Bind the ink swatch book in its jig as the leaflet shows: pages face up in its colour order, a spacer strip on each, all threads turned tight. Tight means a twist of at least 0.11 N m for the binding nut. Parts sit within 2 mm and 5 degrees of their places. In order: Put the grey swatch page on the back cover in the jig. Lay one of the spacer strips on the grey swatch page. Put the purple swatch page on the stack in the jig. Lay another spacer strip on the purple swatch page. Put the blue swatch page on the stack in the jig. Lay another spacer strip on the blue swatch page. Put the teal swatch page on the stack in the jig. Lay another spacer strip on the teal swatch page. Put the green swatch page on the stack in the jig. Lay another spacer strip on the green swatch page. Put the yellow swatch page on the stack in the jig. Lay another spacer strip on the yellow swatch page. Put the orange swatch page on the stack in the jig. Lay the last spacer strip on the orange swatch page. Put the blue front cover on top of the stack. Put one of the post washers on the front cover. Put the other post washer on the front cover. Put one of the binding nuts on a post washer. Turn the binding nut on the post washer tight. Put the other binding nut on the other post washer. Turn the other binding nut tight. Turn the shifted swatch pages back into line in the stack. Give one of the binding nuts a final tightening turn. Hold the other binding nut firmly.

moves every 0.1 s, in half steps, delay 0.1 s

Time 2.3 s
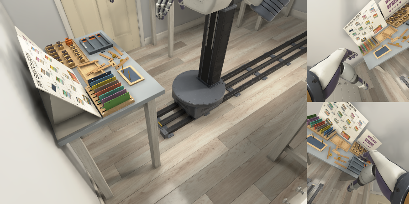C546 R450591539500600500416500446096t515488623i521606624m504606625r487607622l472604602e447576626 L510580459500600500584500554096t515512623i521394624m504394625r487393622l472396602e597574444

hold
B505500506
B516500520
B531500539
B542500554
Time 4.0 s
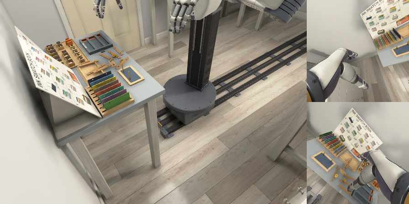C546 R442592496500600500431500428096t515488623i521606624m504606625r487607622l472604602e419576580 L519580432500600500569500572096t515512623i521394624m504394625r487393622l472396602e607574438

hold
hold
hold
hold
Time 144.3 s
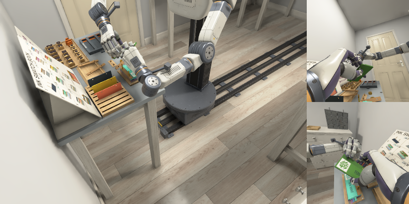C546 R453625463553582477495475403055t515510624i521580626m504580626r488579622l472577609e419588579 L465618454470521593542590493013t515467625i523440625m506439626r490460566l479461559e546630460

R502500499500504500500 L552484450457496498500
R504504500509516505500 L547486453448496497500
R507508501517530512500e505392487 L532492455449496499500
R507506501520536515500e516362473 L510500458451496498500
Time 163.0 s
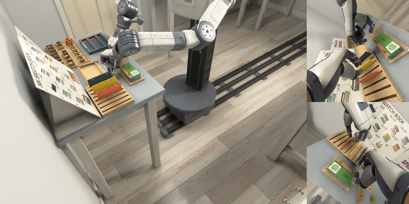C546 R449634468511599494436502423013t517527606i517567607m506543574r490540566l478539559e426561566 L441633437469595491555510417013t515467625i523440625m506439626r490460566l479461559e538607451

R482450557476442480500e460512635 L487552510
R482452552476446480500 L496530500
R485456549478450481500
R482456548478450481500e482574585
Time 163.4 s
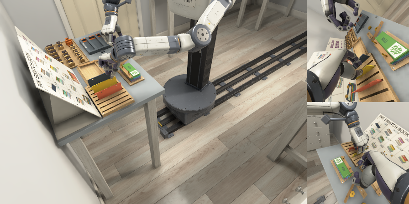C546 R447624479528595485470494405013t517527606i517567608m506543574r490540566l478539559e419565591 L439641440469595491555510417013t515467625i523440625m506439626r490460566l479461559e537610453

R481458546477450484500e486598570
R483472534483464488500e493578547
R491488515492482493500
hold
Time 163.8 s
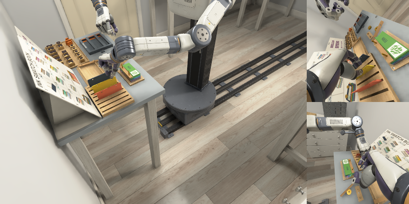C546 R444616487541590483497483402013t517527606i517567608m506543574r490540566l478539559e417579600 L438641440469595491555510417013t515467625i523440625m506439626r490460566l479461559e537610453

hold
hold
hold
hold
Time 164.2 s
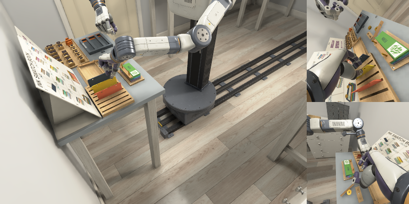C546 R444616487542589483498483402013t517527606i517567607m506543574r490540566l478539559e417579600 L439641440469595491555510417013t515467625i523440625m506439626r490460566l479461559e537610453

R500502500
hold
hold
hold
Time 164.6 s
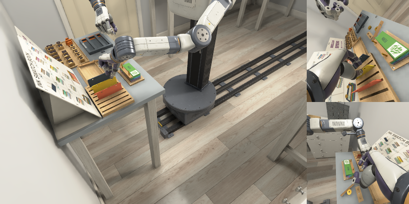C546 R444616487542589484498483402013t517527606i517567608m506543574r490540566l478539559e417579600 L439641440469595491555510417013t515467625i523440625m506439626r490460566l479461559e537610453

Rt500500501i500500502
Rt500495507i499506509m499501508r500499503l501500501
Rt501483516i500520517m498510531r500498518l502496509
Rt499473517i503532514m498538547r498519546l500505534
Rt499468509i503526506m498559539r496554551l495535547
Ri504513500m500552518r498559534l490563532
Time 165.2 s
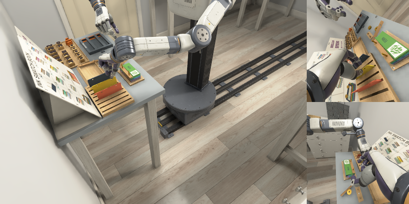C546 R444616487542589484498483402061t517505625i518596626m504565617r489546602l480537584e417579600 L439641440469595491555510417013t515467625i523440625m506439626r490460566l479461559e537610453

Rt498489498i502507499m500524502r500542509
Rm500509499r501521498l499529495
Rr500511498l501512495
Rl501507497
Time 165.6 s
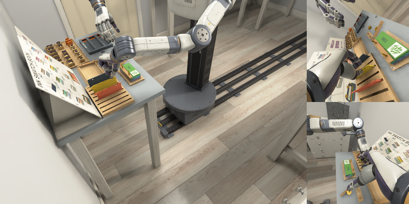C546 R444616487542589484498483402096t515489623i521606624m504604625r488603622l472599605e417579600 L439641440469595491555510417013t515467625i523440625m506439626r490460566l479461559e537610453

Rt500509501i500486501m500488500r500490500l500495502 L500504500
Rt500511501i500485501l500492504 L500516500
Rt500507500i500494500m500488500r500489500l500495502 L500528500
Rt500505500i500498500r500496500l500498501 L500532500
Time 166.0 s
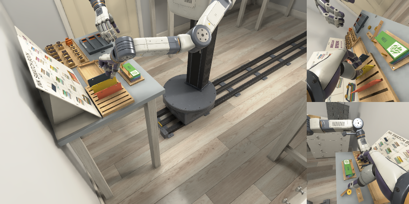C546 R444616487542589484498483402081t515498624i521592625m504595625r488596622l473594607e417579600 L439643440469595491555510417013t515467625i523440625m506439626r490460566l479461559e537611454

Ri500497500m500499500r500497500 L500524500
Rt500508501i500494500m500499500 L501514502
Rt500502500i500499500
L500500500
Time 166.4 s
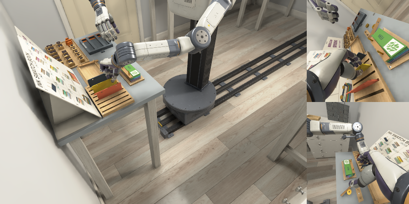C546 R444616487542589484498483402072t515503625i521589625m504591625r488592622l473593608e417579600 L439647440469595491555510417013t515467625i523440625m506439626r490460566l479461559e537613454

hold
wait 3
R502498499
hold
hold
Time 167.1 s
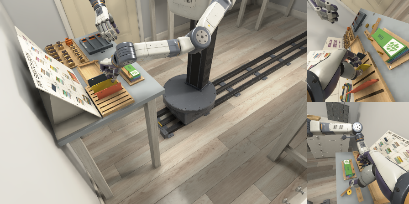C546 R444616487542589484498483402074t515502624i521591625m504591625r488592622l473593608e417579600 L439647440469595491555510417013t515467625i523440625m506439626r490460566l479461559e537613454

hold
Lt500494500i500504501m500506500
hold
Lt500494500i500506500m500506500
Lt500494499i500507499m500506499
Li500504499m500503499
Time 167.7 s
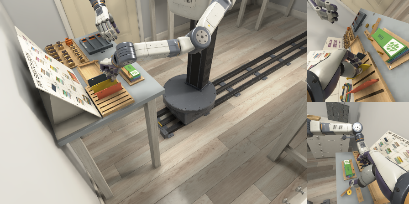C546 R444616487542589484498483402074t515502624i521591625m504591625r488592622l473593608e417579600 L439647440469595491555510417001t515461625i524445626m506445626r490460566l479461559e537613454

Lt501490496i499505498m500505497r500500498l500500498
Lt502484494i498506497m499507496r500500497l501500497
Lt502484494i498507497r500500497
Lm499508496r500500497l501499497
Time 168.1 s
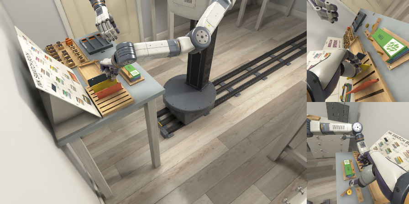C546 R444616487542589484498483402074t515502624i521591625m504591625r488592622l473593608e417579600 L439647440469595491555510417000t515459624i523448625m506447625r490460564l479461557e537613454

L500488500r500500497
L500460500r500500497l500500498
L500432500r500500497l500500498
L500422500
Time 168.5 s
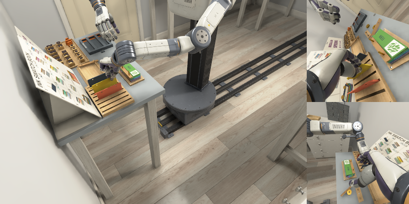C546 R444616486542589484498483402074t515502624i521591625m504591625r488592622l473593608e417579600 L439642440469595491555510417000t515459624i523448625m505447625r490460560l479460554e537610453

L503424503506500499500r500499497l500499498
L514432507522502501500
L526448510538504502500
L534468511550504504500r499499499l500499499
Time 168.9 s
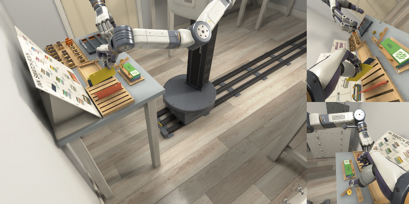C546 R444616487542589484498483402074t515502624i521591625m504591625r488592622l473593608e417579600 L440627441468595501554519418000t515459624i523447625m505447625r490459557l479459552e537606452

L537484514558506502500
L538494516560506501500
L536496517560506501500t501485494r500498499
L536496517558506502500e511528506
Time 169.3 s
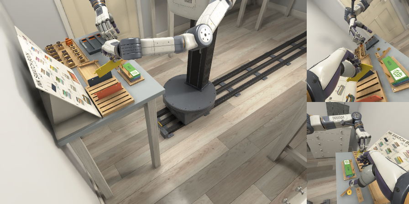C546 R444616487542589484498483402074t515502624i521591625m504591625r488592622l473593608e417579600 L448623446467586538550551430000t515459624i523447625m505447625r490458557l478458551e538611452

R502500486 L537494518558506502500
R510500449500500496500 L539496518558506502500
R518498413499500494500 L537500518559506504500
R521496396499500494500 L535500519559506504500
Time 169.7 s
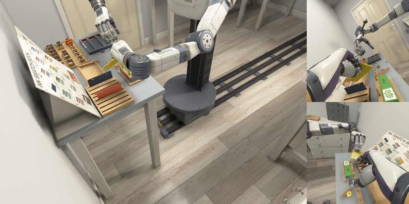C546 R445616480544588484498483402074t515502624i521591625m504591625r488592622l473593608e417579591 L456621451467563571546576454000t515459624i523447625m505447625r490457556l478458551e541619455

R517496411500500496500 L536500521561506503500
R511498451 L537498523560506501500
L533498520549506502500
L519498513528504503500
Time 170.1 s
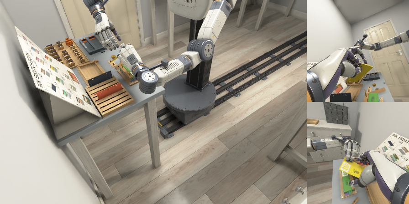C546 R448615466546587484498483401074t515502624i521591625m504591625r488592622l473593608e419580579 L463619455469528591543589487000t515459624i523447625m505447625r490457556l478458551e545632462

hold
L500500500502500499500
hold
hold
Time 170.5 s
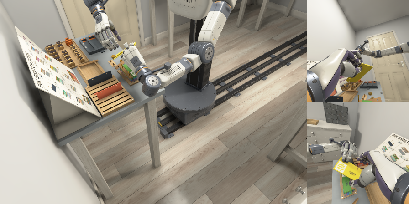C546 R448615466546587484497483402074t515502624i521591625m504591625r488592622l473593608e419580579 L465619457470520593543590494000t515459624i523447625m505447625r490457556l478458551e546634463

R505518496491500491500
R511536491485502482500
R516544491488502483500e501548502
R516534491493500490500e502526499
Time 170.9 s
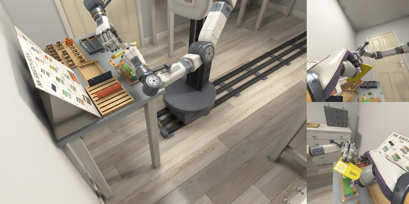C546 R450620465552582478495477403074t515502624i521591625m504591625r488592622l473593608e419587580 L465619457470521593543590494000t515459624i523447625m505447625r490457556l478458551e546634463

R518526492e503518497
R517524494e502510495
R509512496e501502497
R502506499e500500500
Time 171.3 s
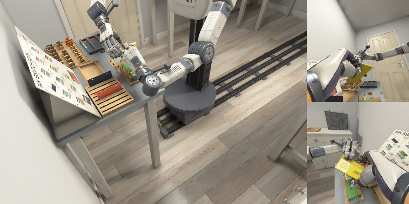C546 R453625463555580477495476403074t515502624i521591625m504591625r488592622l473593608e419590579 L465619457470521593543590494000t515459624i523447625m505447625r490457556l478458551e546634463

Re500500500
hold
Rt500507500i500494500m500494500r500495500l500495501
Rt500513500i500488500m500488500r500489500l500488501
R500500500t500512500i500488500m500488500r500489500l500488501
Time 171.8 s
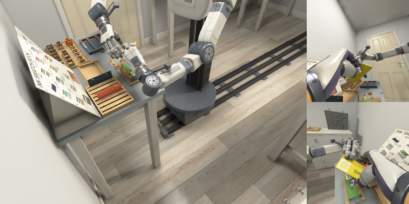C546 R453625463555580477495476403062t515508624i521585625m504585625r488586622l473586609e419590579 L465619457470521593543590494000t515459624i523447625m505447625r490457556l478458551e546634463

Rt500502500i500499500m500499500l500495500
Rt500505500i500499500m500501500r500496500l500499500
hold
Rt500506500i500497500m500499500r500499500l500498500
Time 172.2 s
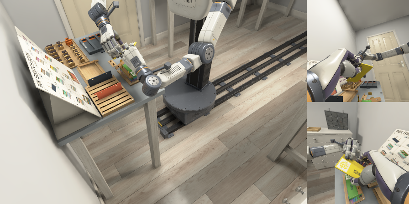C546 R453625463555581477495476403056t515511625i521582625m504583625r488580622l473581609e419590579 L465619457470521593543590494000t515459624i523447625m505447625r490457556l478458551e546634463

Ri500496500m500498500
Rt500506500l500498500
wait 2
Lt500493498i499504499m500503499
Lt501500500i500501500m500501500
Lt500502500i500498500m500498500
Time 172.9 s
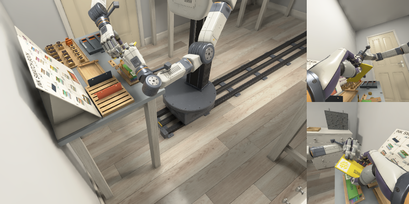C546 R453625463555580477495476403055t515512625i521581625m504582625r488580622l473578609e419590579 L465619457470521593543590494000t515460624i523447626m506447626r490457556l478458551e546634463

Lt500504500i500496500m500496500
Lt500506500i500493500m500493500r500501502l500501501
Lt500506500i500494500r500500504l500500503
Lr500501504l500501504
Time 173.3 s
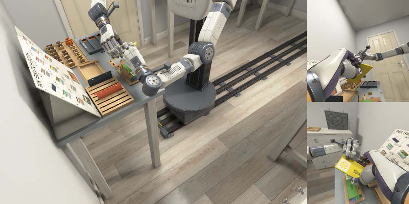C546 R453625463555580477495476403055t515512625i521581625m504582625r488580622l473578609e419590579 L465619457470521593543590494010t515466624i523440625m506440626r490458558l478459552e546634463

Lm501499500r500503504l501503504
Lr500502504l501502504
Lr500501505l501501504
L504498489
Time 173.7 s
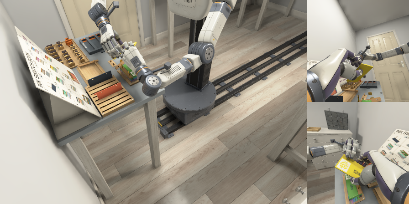C546 R453625463555580477495476403055t515512625i521581625m504582625r488580622l473578609e419590579 L465619457470521593543590494013t515467624i523439625m506439626r490460563l479461557e546634463

L512492468498500501500
L529486452485498500500r500500501
L549482447464496499500e537464450
R502502499504510505500 L554484449450496496500
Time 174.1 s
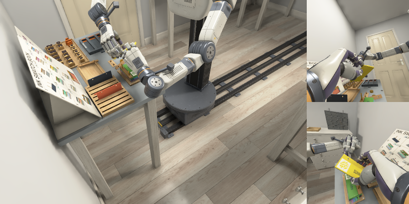C546 R453625463555580477495476403055t515512625i521581625m504582625r488580622l473578609e419590579 L468617450469527591543590488013t515467624i523439625m507439626r490460566l479461559e546631460

R506506499513524509500 L540488453446496498500
R510508502519536513500 L520496456449496499500
R508508503522540514500e513384476 L497504455451496498500
R505508502522538514500e516420473 L484510455453496497500
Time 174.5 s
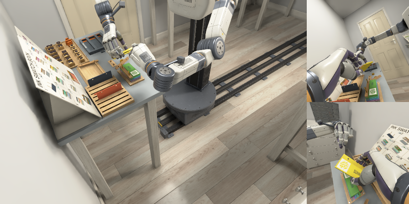C546 R454627463543587476476486404055t515512625i521581625m504582625r488580622l473578609e420571577 L475617439467561572545577455013t515467624i523439625m507439626r490460566l479461559e553619449

R506510499524540515500e517452466 L472514453450496496500
R506510499525544517500e520466456 L466516450446496498500
R508510499526548519500 L463518447445496499500
R507512497525548517500 L464518446445494499500
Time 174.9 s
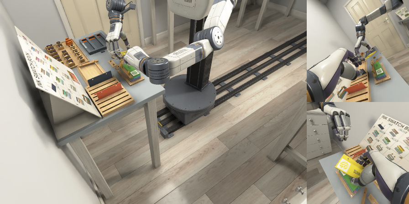C546 R455629464526595481449497414055t515512625i521581625m504582625r488580622l473578609e424563569 L469622427467583545548556432013t515467624i523439625m507439626r490460566l479461559e547605446

R507514497525546517500 L463518447444494497500
R508518499526546519500 L463520449444494497500
R508526499525544517500e549480423 L462520449442496498500
R508536499522538514500e548490428 L464522450445496499500
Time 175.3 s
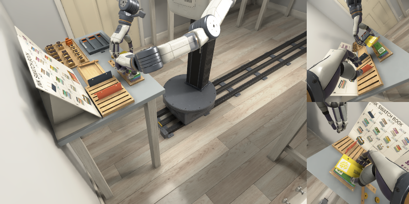C546 R456633464509599492424502435055t515512625i521581625m504582625r488580622l473578609e433559554 L461626415468594508552524418013t515467624i523439625m507439626r490460566l479461559e541595446

R504542498515524509500e531510448 L475512465464498499500
R502544499e514520472 L489506485485498500500
R500530500
hold
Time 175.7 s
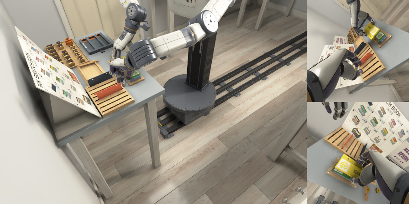C546 R456641464505600498418503443055t515512625i521581625m504582625r488580622l473578609e437561547 L458628410468595492553511416013t515467624i523439625m507439626r490460566l479461559e540594447

L502498499500500500500
hold
hold
R498500501
Rt501506500
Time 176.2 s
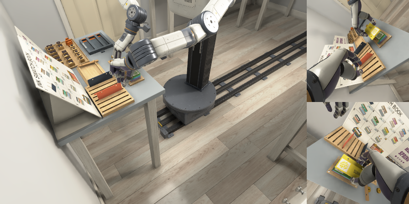C546 R456641464505600498418503443055t515512625i521581625m504582625r488580622l473578609e437561547 L458628410468595492553510416013t515467624i523439625m507439626r490460566l479461559e540594447

R500502500
R500506500
R499510498
R499510498
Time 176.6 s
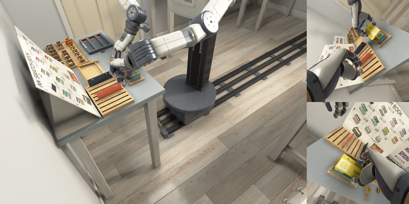C546 R456642464505600498418503443055t516512625i521581626m504582625r488580622l473578609e437562547 L458628410468595492553511416013t515467624i523439625m507439626r490460566l479461559e540594447

R499508498
R500508500
R500508500
R500508500
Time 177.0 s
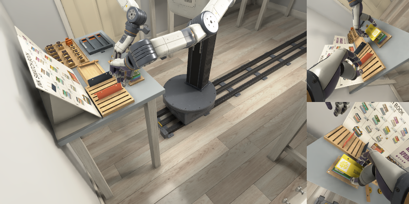C546 R456644463505600498418503443055t516512625i521581626m504582625r488580622l473578609e437563546 L458628410468595492553511416013t515467624i523439625m507439626r490460566l479461559e540594447

R500508500
hold
hold
hold
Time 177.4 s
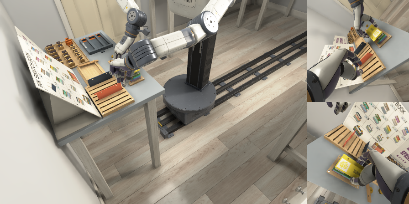C546 R456645463505600498418503443055t516512625i521581626m504582625r488580622l473578609e437564546 L458628410468595492553511416013t515467624i523439625m507439626r490460566l479461559e540594447

R501506502497500499500t500507499
R499514503
R498522501t499507499i500496500m500498500r500498499
R497524499e494524501
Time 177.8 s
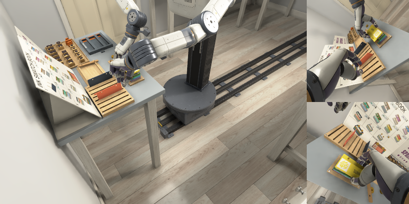C546 R456647464505600497418503443055t516512624i521582626m504582625r488580622l473578609e436565546 L458628410468595492553511416013t515467624i523439625m507439626r490460566l479461559e540594447

R500516500
Rr500499500
hold
hold
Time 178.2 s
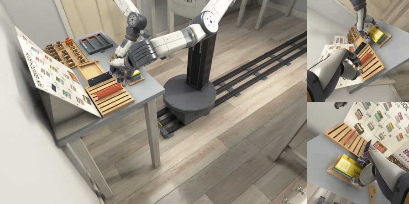C546 R456649464505600497418503443054t515512624i521581626m504582626r488580621l473578609e436568546 L458628410468595492553511416013t515467624i523439625m507439626r490460566l479461559e540594447

Rt500503500i500498500m500499500
Rt501500500i500499500m500499500
Rt500498500i500502500m500502500r500502500l500502500
Rt500496500i500505500m500505500r500505500l500505500
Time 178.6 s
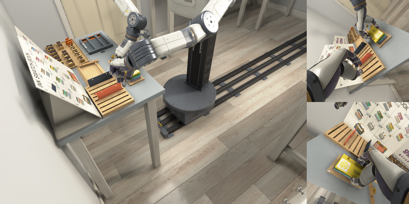C546 R456649464505600497418503443057t516511624i521582626m504582626r488580621l473579609e436568546 L458628410468595492553511416013t515467624i523439625m507439626r490460566l479461559e540594447

Rt500490500i500510500m500510500r500512500l500512499
Rt500492500i500508500m500508500
hold
hold
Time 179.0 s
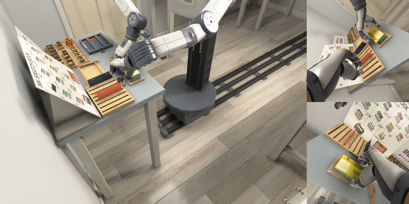C546 R456649464505600497418503443075t516502624i521592626m504592626r488592621l473591608e436568546 L458628410468595492553511416013t515467624i523439625m507439626r490460566l479461559e540594447

hold
Rt499500500
R500490500
R500470500
R500452500
R500444500
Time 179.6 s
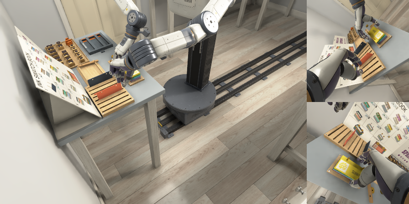C546 R456644464505600497418503443075t515502624i521592626m504592626r488592621l473591608e435565547 L458628410468595492553511416013t515467624i523439625m507439626r490460566l479461559e540594447

R500458500
R500478500500498500500
R500496500
hold
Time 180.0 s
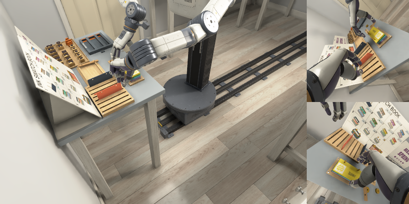C546 R456638464505600497418503442075t515502624i521592626m504592626r488592621l473591608e435562549 L458628410468595492553511416013t515467624i523439625m507439626r490460566l479461559e540594447

hold
R500500500m500499499
Rt500497500i499504500m500487497r500493500l501499501
Rt500492500i496509500m501465482r500468490l502485502
Rt500488499i495512498m502459463r502451467l506456490
Rt500489499i496509498m502469455r503460450l506449464
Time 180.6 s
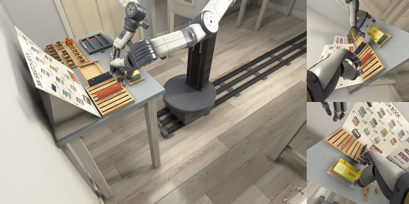C546 R456638464506600497418503442071t515496625i518600626m504565614r487569616l474580610e435562549 L458628410468595492553511416013t515467624i523439625m507439626r490460566l479461559e540594447

Rr502482461l503470452
Rl500494466
Rm500499496l500502485
Rr500500495
